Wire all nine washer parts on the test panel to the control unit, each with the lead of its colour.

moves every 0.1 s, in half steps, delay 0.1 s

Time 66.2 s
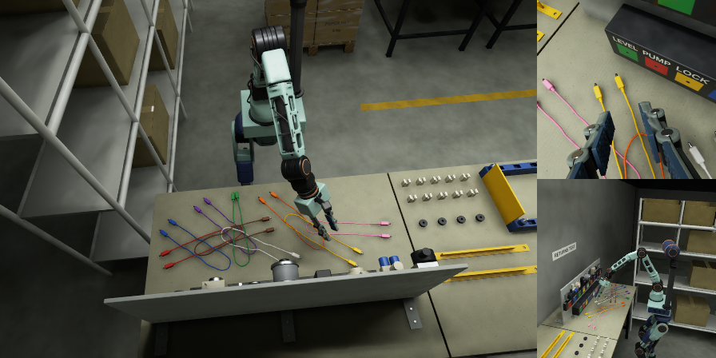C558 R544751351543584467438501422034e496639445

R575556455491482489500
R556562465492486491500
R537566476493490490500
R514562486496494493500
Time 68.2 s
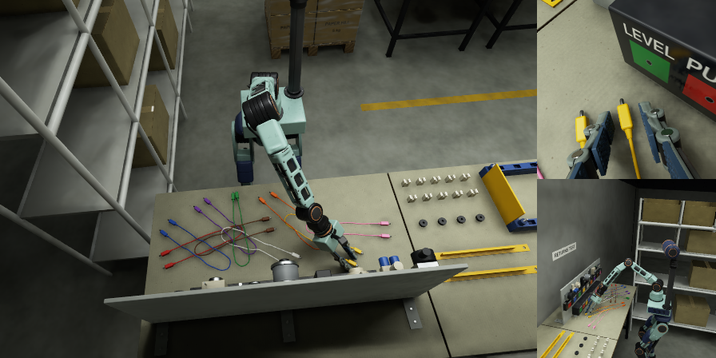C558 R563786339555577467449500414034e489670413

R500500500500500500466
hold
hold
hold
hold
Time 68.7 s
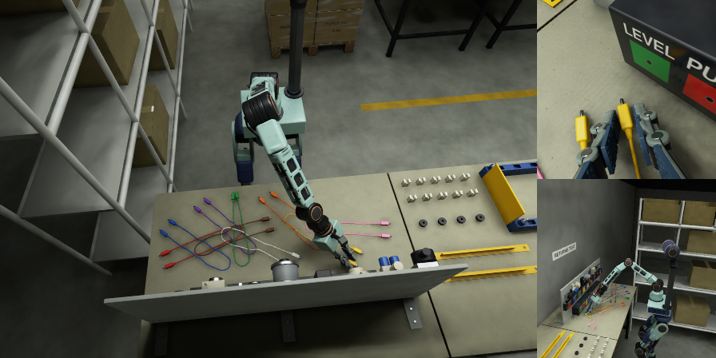C558 R563786339555577467449500414014e489670413

hold
hold
hold
R500474500e516476513
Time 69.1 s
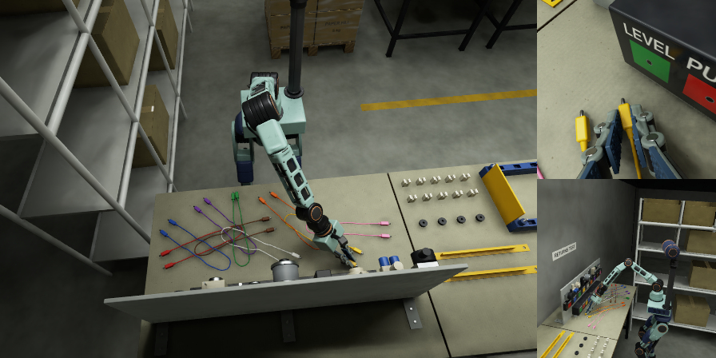C558 R563786339555577467449500414013e489670413

R500450500501502502500
R496440505507512510500
R491444508512522518500
R483444511516530521500
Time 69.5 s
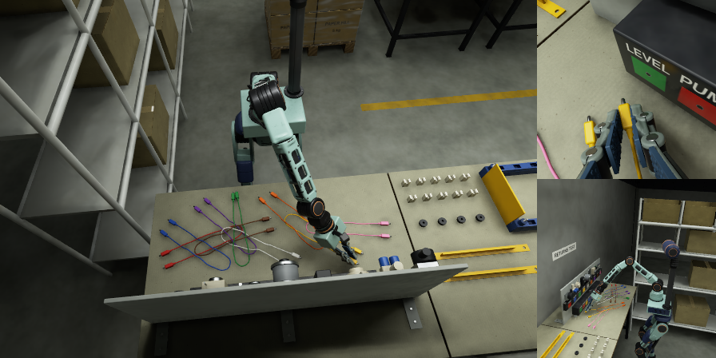C558 R562778339552579467445500416013e496662419

R474444515516536521500
R463448520517544518500
R453452527514550514500
R443456530506552506500
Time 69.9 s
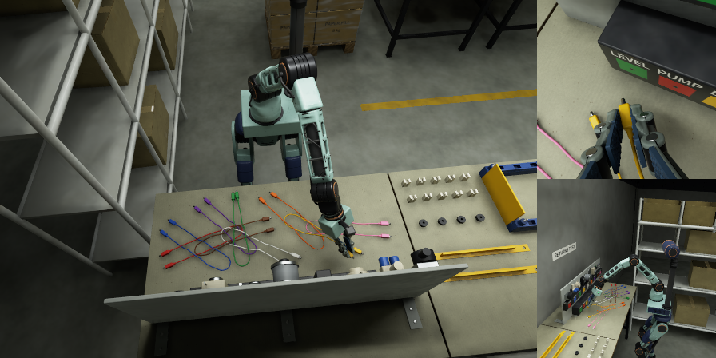C558 R557766342532588466425501434013e517651435

R437462532494554499500
R435468529485550496500
R441474520481542493500
R450484504482534495500
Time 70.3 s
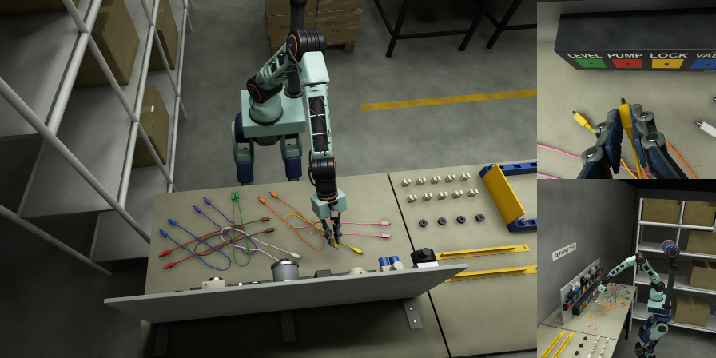C558 R544757349516587454406500467013e521642450

R461492488483526497500
R476502471484520498500
R485510459487516499500
R497516452493508500500
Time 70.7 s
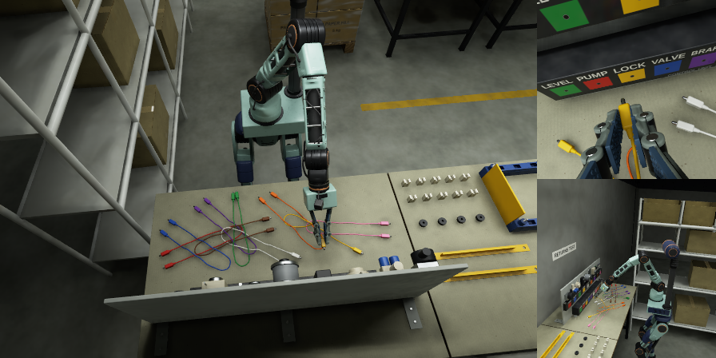C558 R535754347508579440401501488013e522640454

R504518452
R503512469
hold
hold
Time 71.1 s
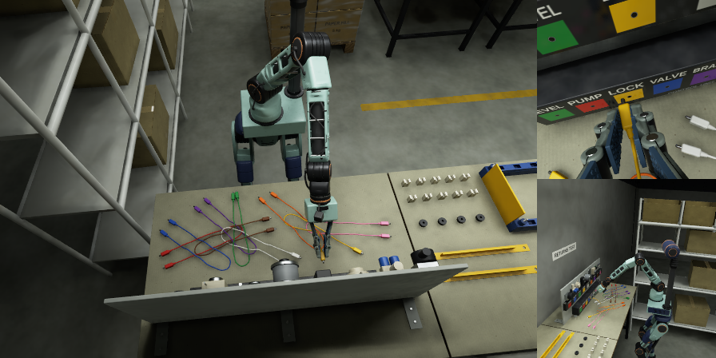C558 R535758338506578437400500491013e525645448

R498498501
R499500498
hold
R498508494
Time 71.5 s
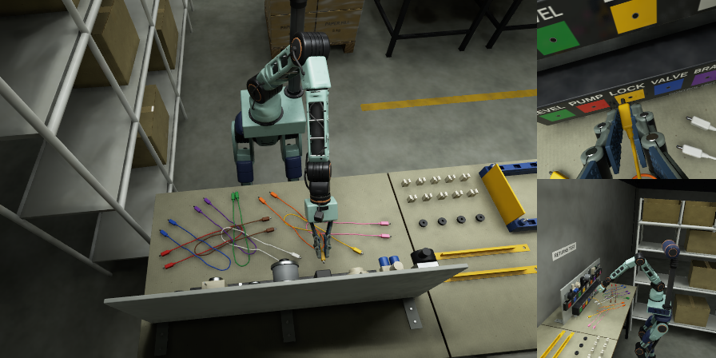C558 R535757338506577437400500491013e524645448

R496520483
R494530477
R496532479
R498534487
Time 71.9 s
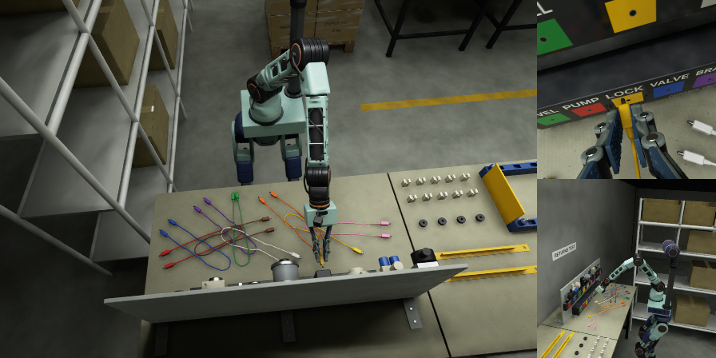C558 R534761335506578437400500491013e524648443

R500536493
R501540497
R501542497
R501536494
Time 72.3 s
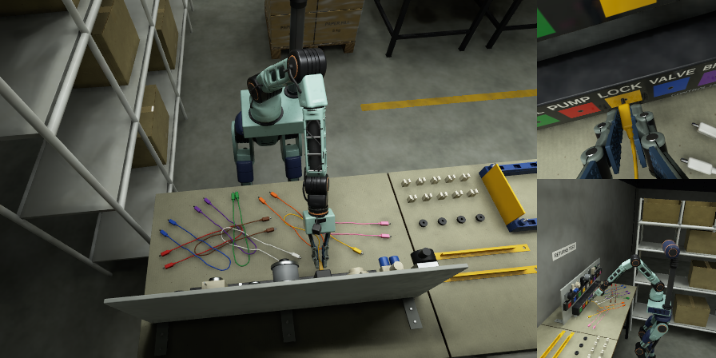C558 R534770333506577437400500491013e521651437

R500520493
R501508490
R503504486
R501504480
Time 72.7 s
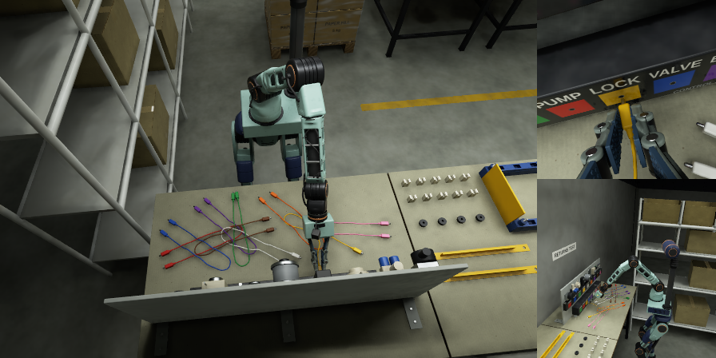C558 R534775331506578437400500491013e520655432

R502502477
R502502470
R504502459
R502502460
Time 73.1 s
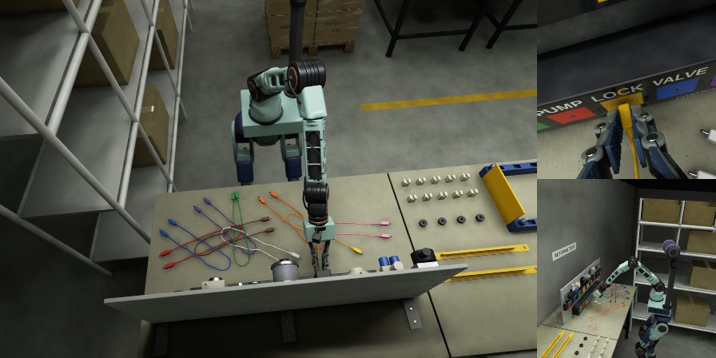C558 R535775328506578438400501491013e522657431

hold
hold
R502500463
hold
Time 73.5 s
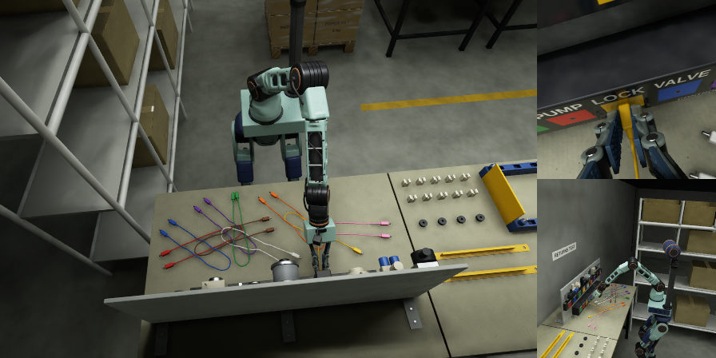C558 R535775328506579440400501491013e524658431

R499500474
R498500494
R498500504
hold
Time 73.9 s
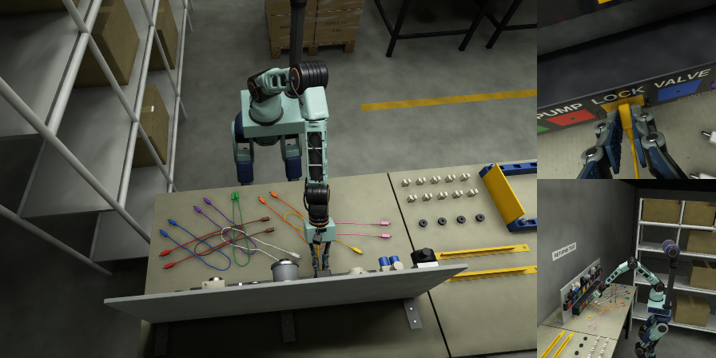C558 R535775328506578438400500491013e523657431

R497498502
hold
hold
R498498504498500501521
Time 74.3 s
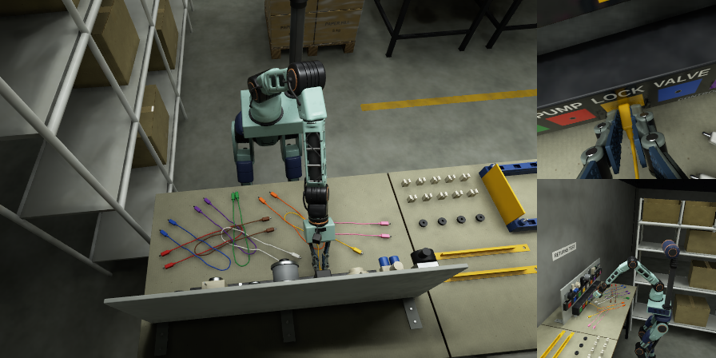C558 R535775328506578437400501491013e521656431

hold
R499498503
hold
hold
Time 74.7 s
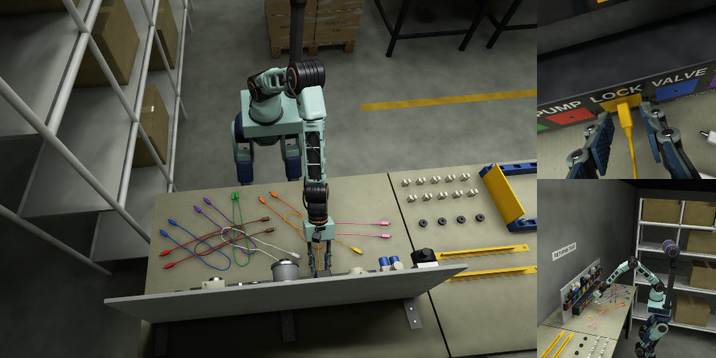C558 R535775329506577437400500491034e521656431

hold
R499488510
R497468528
R497452543500494500500
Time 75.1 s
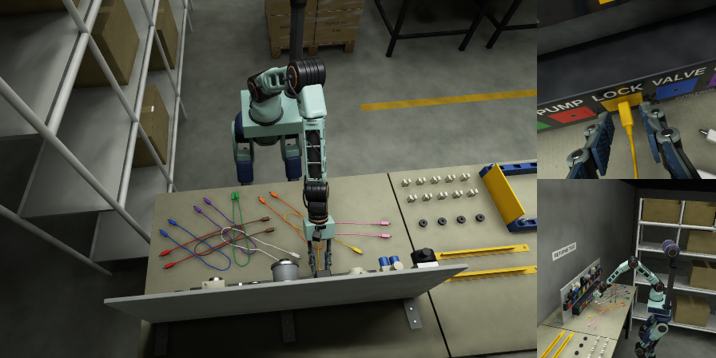C558 R535773330506577437400500491034e521655432

R501446548500484500500
R507454543502472499500
R517464539502460499500
R526472536500452500500
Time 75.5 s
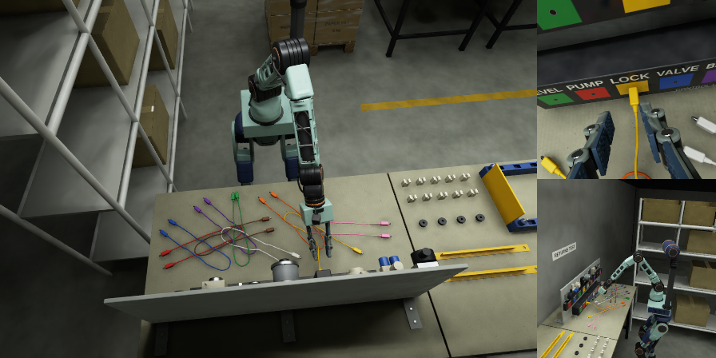C558 R536763340516577439403500475034e510645440

R538480532500450500500
R550488529500450500500
R559500523500448500500
R565508522499450498500
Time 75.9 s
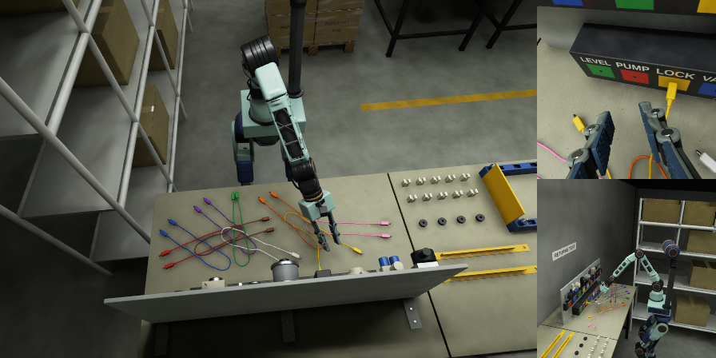C558 R545759347536577448419499442034e489643438

R575516519499454496500
R578526520501460497500
R563536516499472498500
R545542513499484498500
